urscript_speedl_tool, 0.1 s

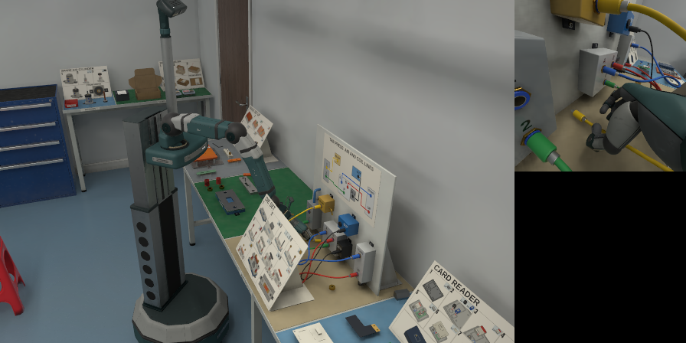R 232 1177 1710, 48 85 21, 51 -8 -86, 13, tips 17 27 106, 18 67 108, 6 43 74. Base. Camera 2063, 0 44 90, 100 0 0

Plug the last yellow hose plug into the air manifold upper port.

speedl(in_tool([-0.007, 0.011, 0.011, 0.01, 0.22, 0.30]), a=5)
rq_move(220)
set_thumb([0.000, 0.000, 0.000])
set_index([0.000, 0.000, 0.000])
set_middle([0.000, 0.000, 0.000])
set_base([0.000, 0.000, 0.00])
